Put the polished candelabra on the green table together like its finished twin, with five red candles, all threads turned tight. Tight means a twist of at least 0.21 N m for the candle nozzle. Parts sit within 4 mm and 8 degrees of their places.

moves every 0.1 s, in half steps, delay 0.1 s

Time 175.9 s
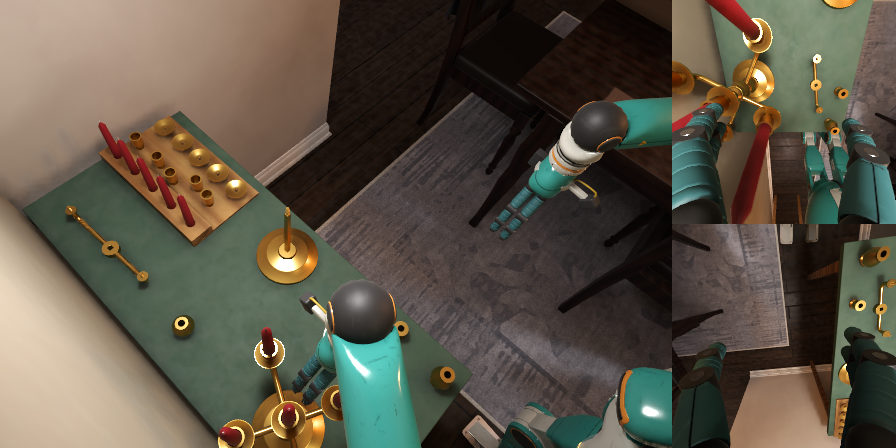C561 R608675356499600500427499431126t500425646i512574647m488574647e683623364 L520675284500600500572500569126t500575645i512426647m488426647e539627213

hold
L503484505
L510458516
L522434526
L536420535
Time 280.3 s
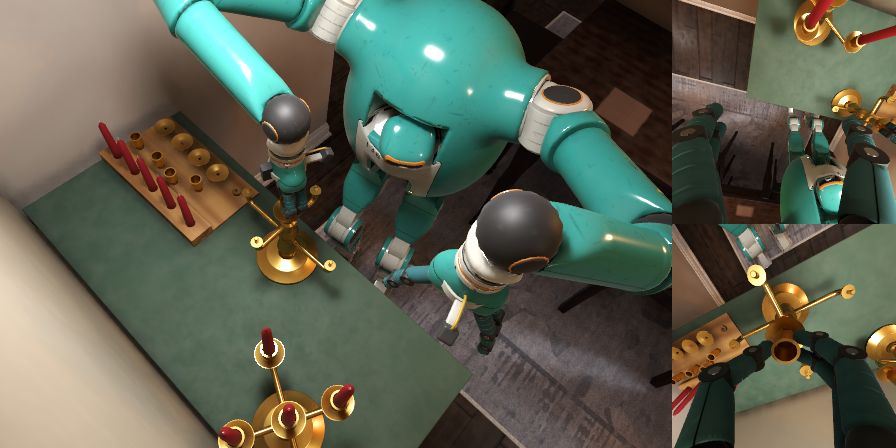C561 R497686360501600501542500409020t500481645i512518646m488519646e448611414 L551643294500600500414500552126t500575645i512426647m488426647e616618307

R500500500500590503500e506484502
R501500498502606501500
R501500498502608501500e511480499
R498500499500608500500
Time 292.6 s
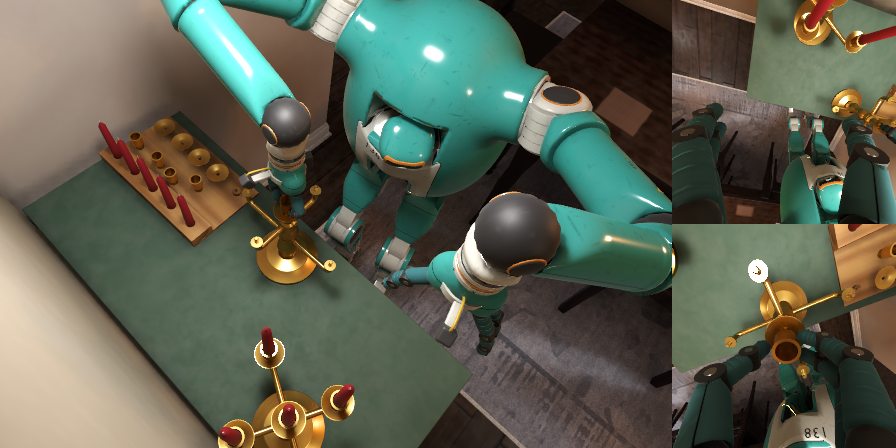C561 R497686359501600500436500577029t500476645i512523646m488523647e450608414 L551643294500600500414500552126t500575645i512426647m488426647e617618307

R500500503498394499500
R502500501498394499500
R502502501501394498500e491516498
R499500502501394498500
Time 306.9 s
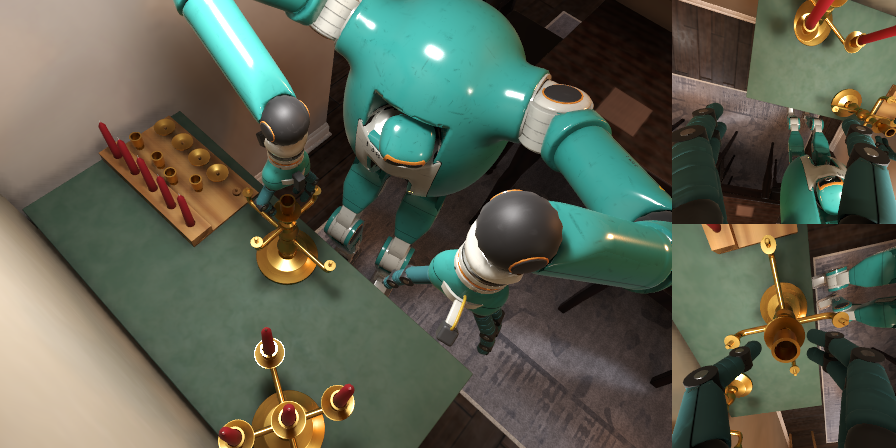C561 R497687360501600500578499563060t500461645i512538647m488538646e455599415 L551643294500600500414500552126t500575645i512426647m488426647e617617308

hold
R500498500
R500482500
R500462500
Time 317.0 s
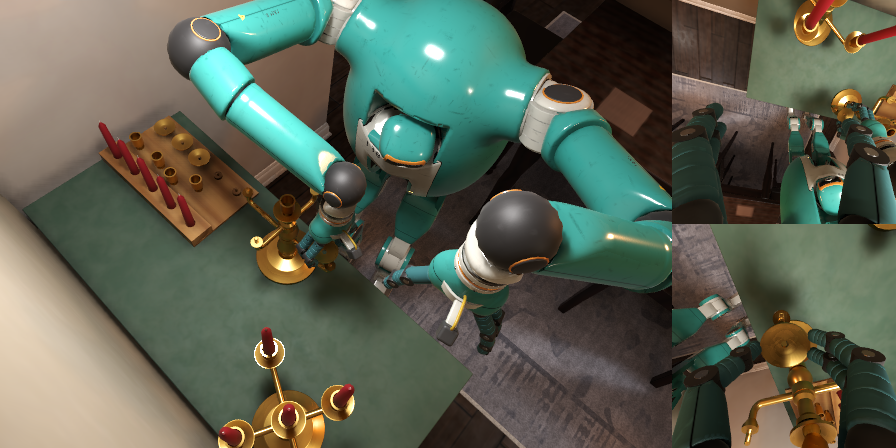C561 R518704342496600498418496443050t500467645i512534647m488533647e462624387 L551643294500600500414500552126t500575645i512426647m488426647e617617308

R506504492
R506504492
R508504491
R508502491
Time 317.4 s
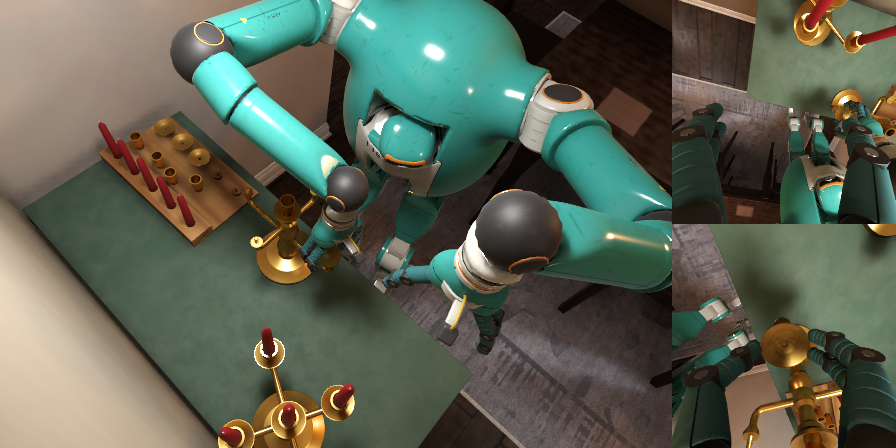C561 R519705341497600498418496443050t500467645i512534647m488533647e464625386 L551643294500600500414500552126t500575645i512426647m488426647e617617308

R506502492
R506504492
R505506494
R503508497
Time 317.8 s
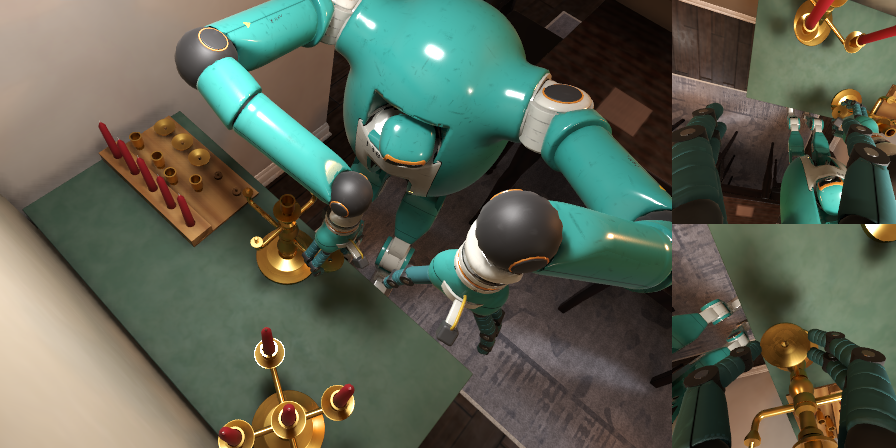C561 R521706339497600498418496443050t500467645i512534647m488533647e465626384 L551643294500600500414500552126t500575645i512426647m488426647e617617308

R501510498
R500510500
R500510500
R500510500
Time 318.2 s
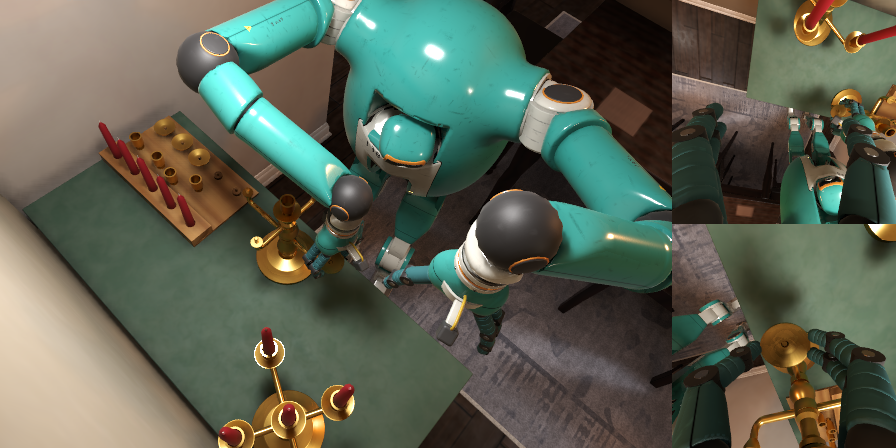C561 R521708339497600498418496443050t500467645i512534647m488533647e465628384 L551643294500600500414500552126t500575645i512426647m488426647e617617308

R500510500
R500512500
R500512500
R500510500
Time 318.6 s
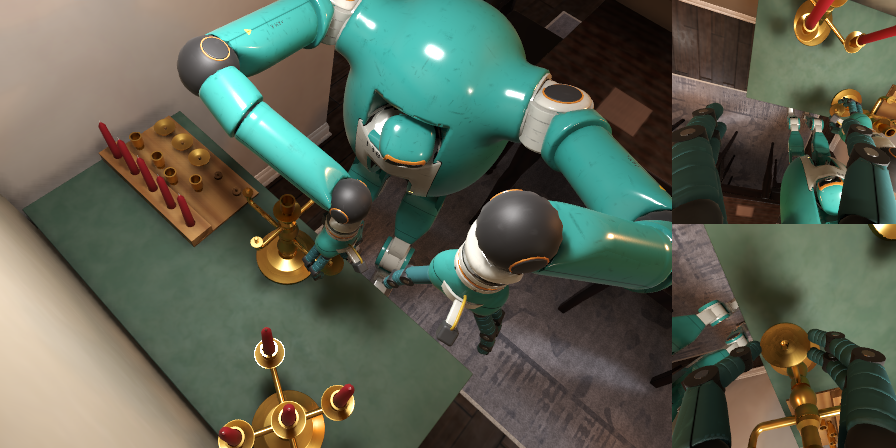C561 R521711339497600498418496443050t500467645i512534647m488533647e465629383 L551643294500600500414500552126t500575645i512426647m488426647e617617308

hold
R500502500
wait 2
Rt500503500m500498500
Rt500501500i500499500m500499500
Rt500499500i500501500m500501500
Rt500498500i500503500m500502500
Rt500496500i500504500m500504500
Rt500495500i500505500m500505500
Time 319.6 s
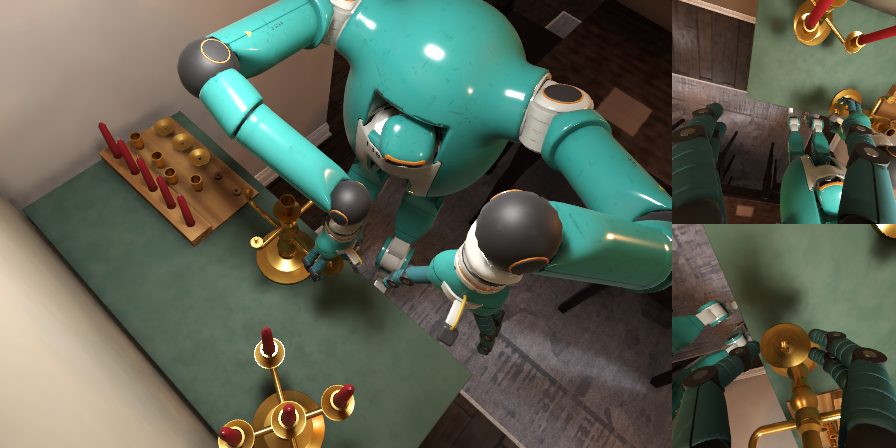C561 R521711339497600498418496443054t500464646i512536647m488535647e465630383 L551643294500600500414500552126t500575645i512426647m488426647e617617308

Ri500503500
Rt500497500
R500494500
R500470500
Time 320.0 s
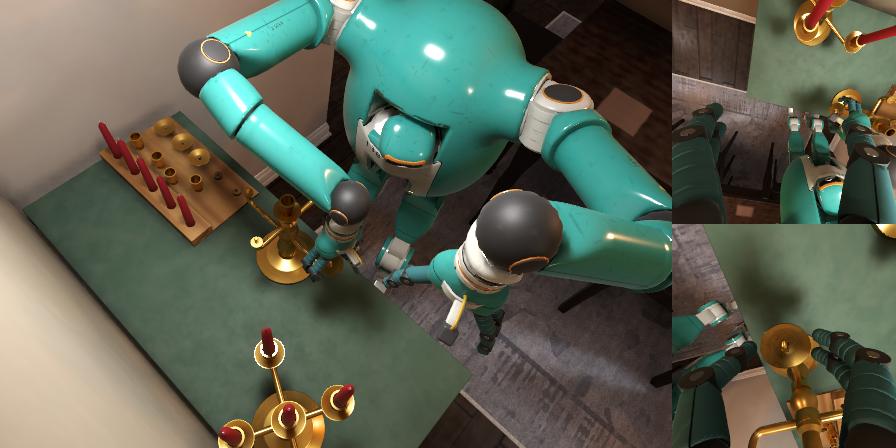C561 R521711339497600498418496443062t500460646i512539647m488539647e465629383 L551643294500600500414500552126t500575645i512426647m488426647e617617308

R497442503
R485418511501498498500e484452528
R471408520501496498500e474444543
R456412534501494498500
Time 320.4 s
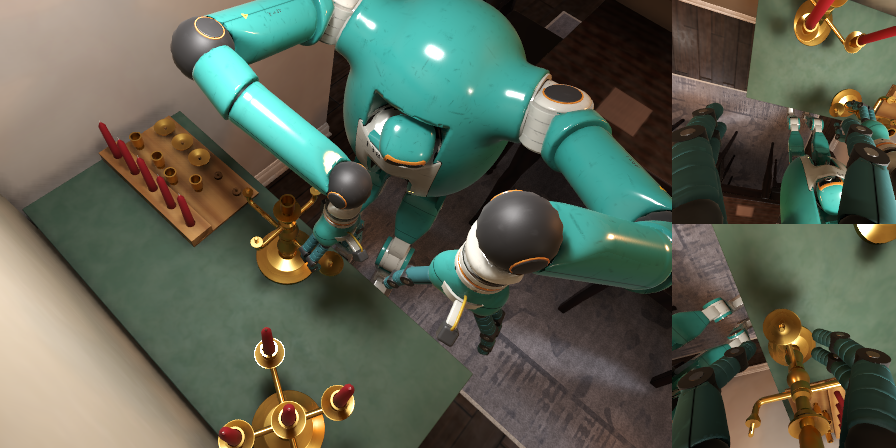C561 R518695341498600498419497442062t500460646i512539647m488539647e462620389 L551643294500600500414500552126t500575645i512426647m488426647e617617308

R443426546501492498500
R434446560501490498500
R429462569502488501500
R427478575503486500500
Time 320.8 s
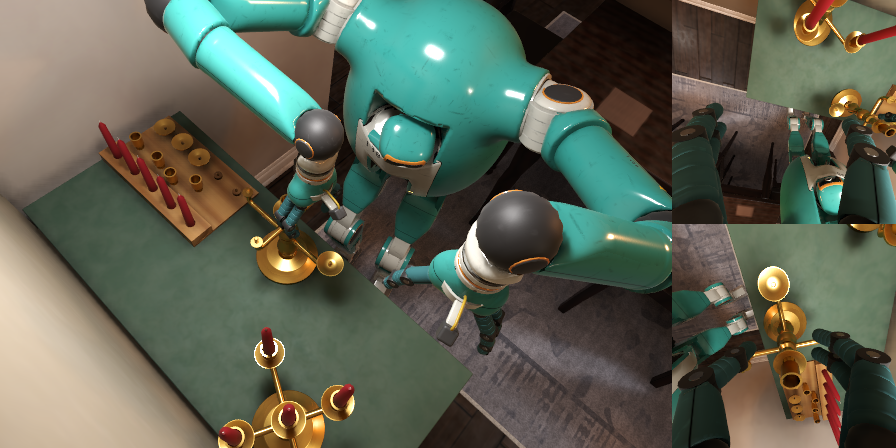C561 R504682354498600498423497436062t500460646i512539647m488539647e450614406 L551643294500600500414500552126t500575645i512426647m488426647e617617308

R427490577503486500500e451500599
R426496576503488500500e458502603
R424498575501488498500e467506608
R421500572501488498500
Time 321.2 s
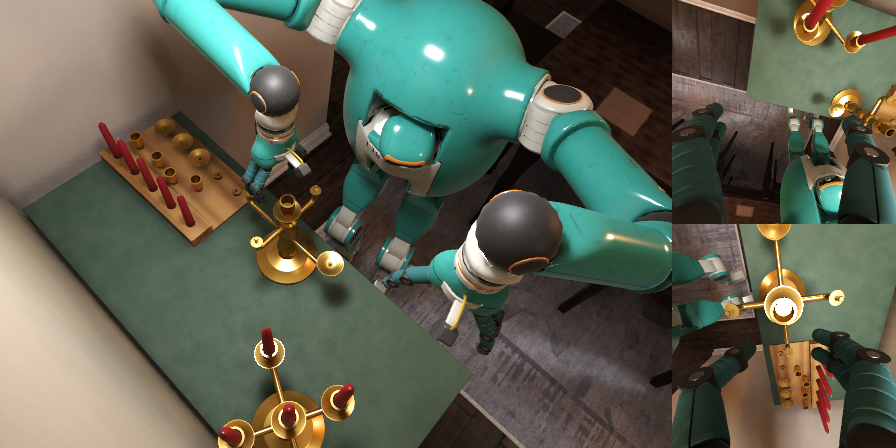C561 R487680370499600498430498429062t500460646i512539647m488539647e441615430 L551644294500600500414500552126t500575645i512426647m488426647e617618308

R418500570503490500500
R416506566503492500500
R415510561500492500500
R414520559502492501500
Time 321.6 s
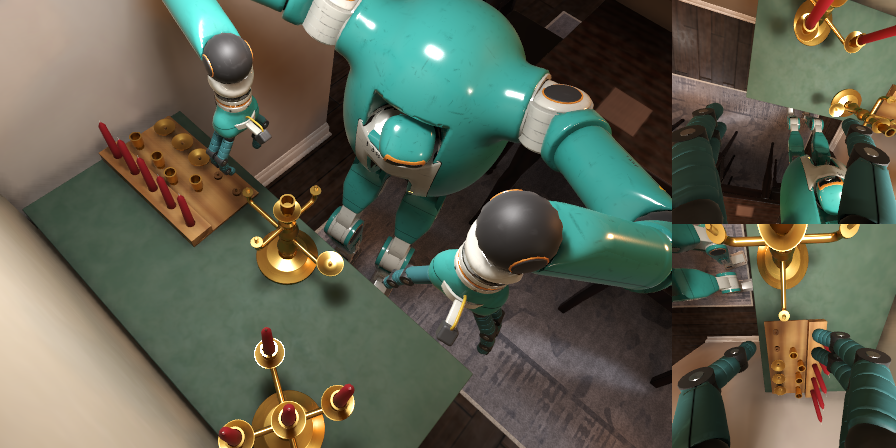C561 R469681385500600498435499424062t500460646i512539647m488539647e438619455 L551643294500600500414500552126t500575645i512426647m488426647e617617308

R416530557502492501500
R419542553503494500500
R425556546500494500500
R435572540500494500500
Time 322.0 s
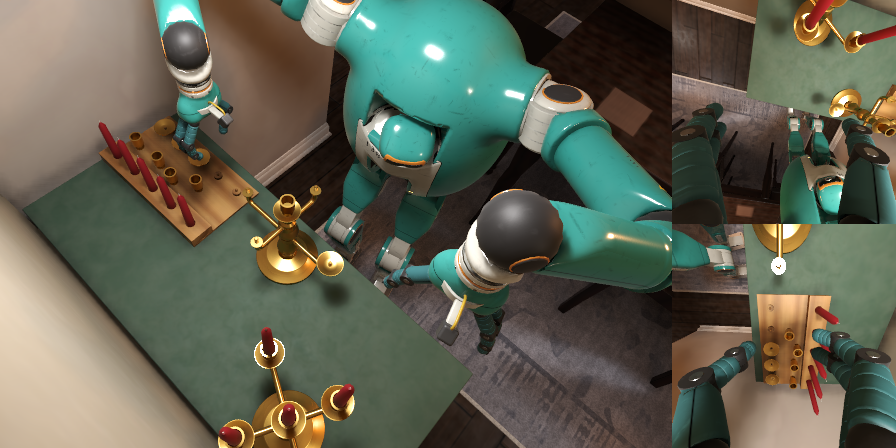C561 R453689395500600499439500421062t500460646i512539647m488539647e440622468 L551643294500600500414500552126t500575645i512426647m488426647e617617308

R446584533
R458592525502498501500
R466598519500496500500
R477602512
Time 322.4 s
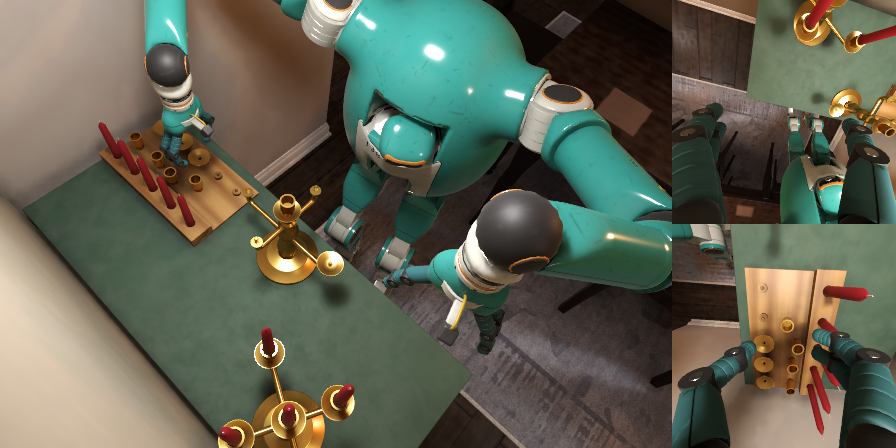C561 R441711402501600500442500419062t500460646i512539647m488539647e440626473 L551643294500600500414500552126t500575645i512426647m488426647e617617308

R485600508e486520470
R492584506e487516468
R496562502499498502500
R499542502
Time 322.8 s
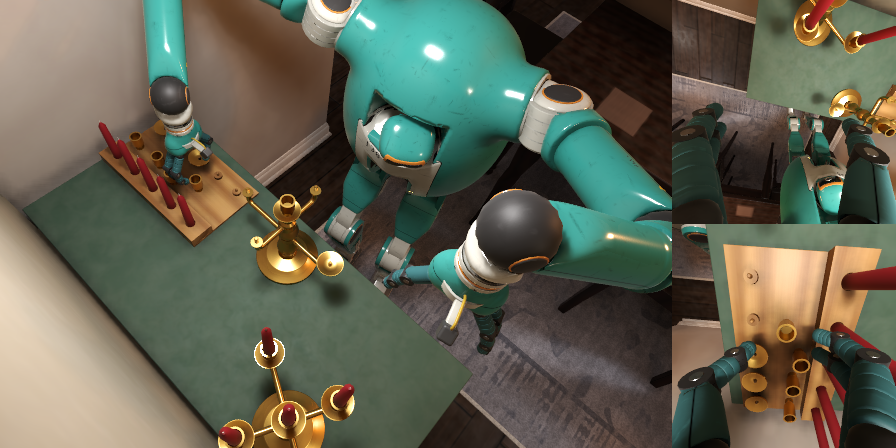C561 R438729404500600500442500418062t500460646i512539647m488539647e438630467 L551644294500600500414500552126t500575645i512426647m488426647e617617308

R500524500
R502512501
hold
R500500500
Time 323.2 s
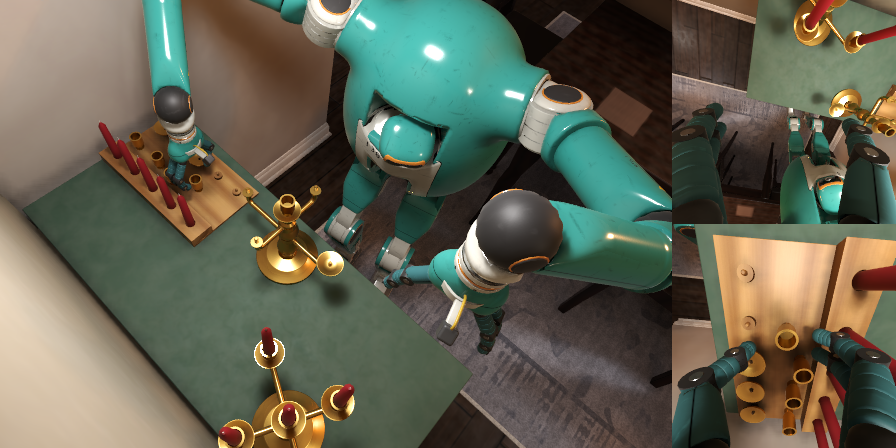C561 R438733404500600499443500418062t500460646i512539647m488539647e437631466 L551643294500600500414500552126t500575645i512426647m488426647e617617308

hold
R498504499t500505500i500495500m500495500
R497516500503500500500
R494530500t500505500i500495500m500495500
R494536500t500505500i500495500m500495500
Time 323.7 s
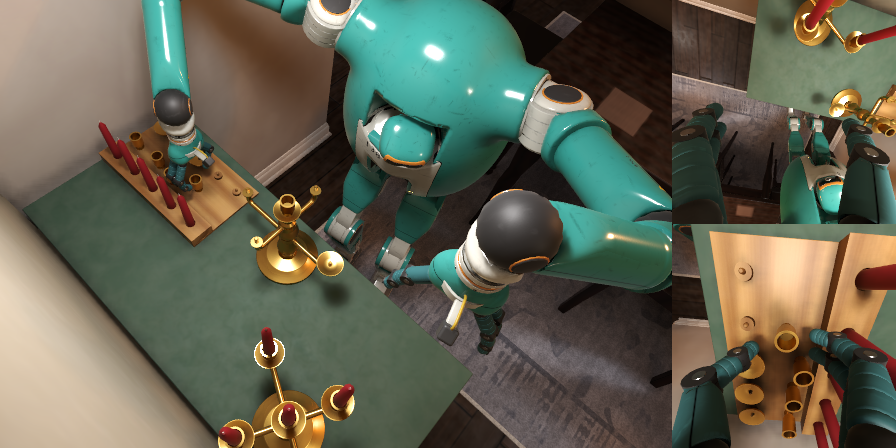C561 R438735404500600501443501418054t500464646i512535647m488535647e437632465 L551643294500600500414500552126t500575645i512426647m488426647e617617308

R499532502t500505500i500495500m500495500
R500518500t500502500i500499500m500499500
Rt500504499i500497499m500497499
R500500500t500501500i500499500m500499500
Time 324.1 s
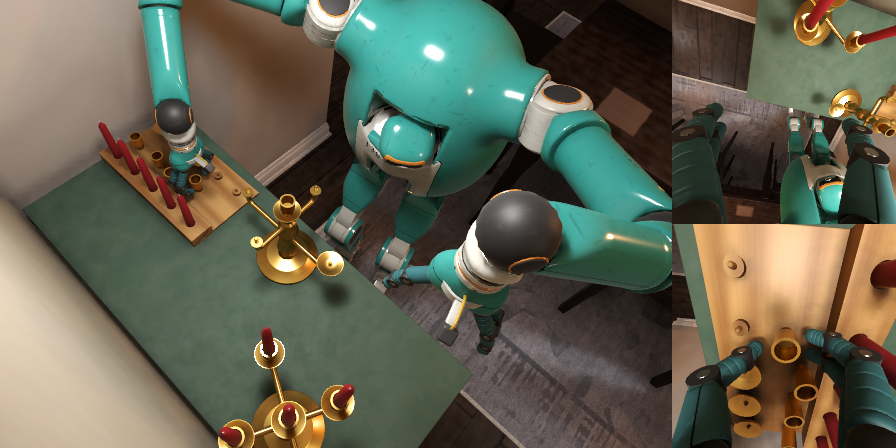C561 R437741404500600501443501418043t500470645i512530646m488530646e435635462 L551643294500600500414500552126t500575645i512426647m488426647e617617308

Rt500504500i500497500m500497500
Ri500497500m500497500
Rt500505500i500495500m500495500
Rt500505500i500495500m500495500
Rt500505500i500495500m500495500
Rt500505500i500495500m500495500
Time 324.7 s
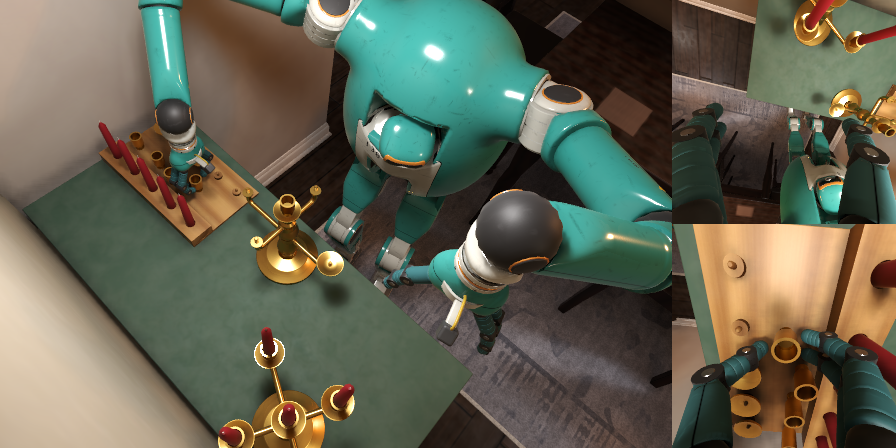C561 R437741404500600501443501418032t500475645i512525646m488525646e435635462 L551643294500600500414500552126t500575645i512426647m488426647e617617308

Rt500505500i500495500m500495500
Rt500505500i500495500m500495500
Rt500502500i500495500m500495500
Ri500499500m500499500
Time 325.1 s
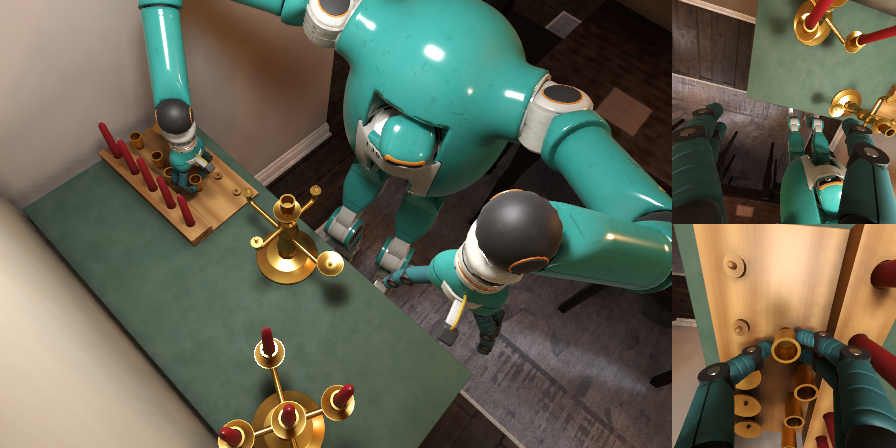C561 R437741404500600501443501418023t500480646i512520647m488520647e435635462 L551643294500600500414500552126t500575645i512426647m488426647e617617308

Rt500506498i500496499m500496499
Rt500512495i500493497m500493497
Rt500514495i500491497m500491497
R500498500i500491497m500491497
R500484500i500490497m500490497
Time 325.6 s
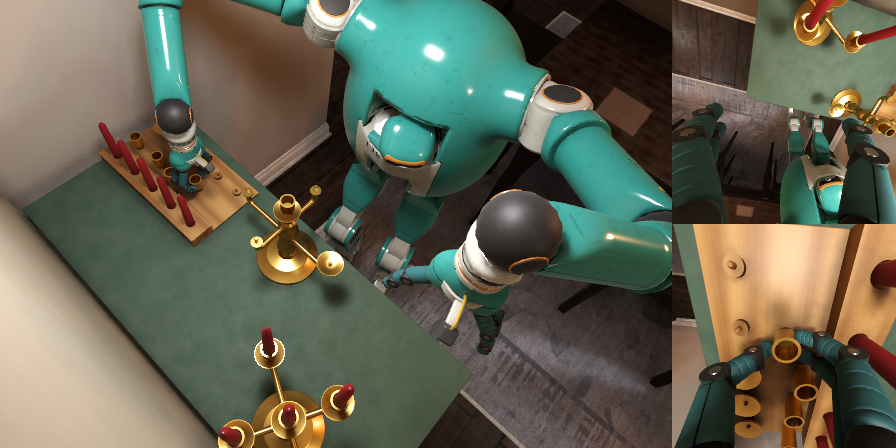C561 R437741404500600501443501418021t500482645i512520646m488519646e435635462 L551643294500600500414500552126t500575645i512426647m488426647e617617308

R500468500499502502500
R502464501
R502470501
R501484498
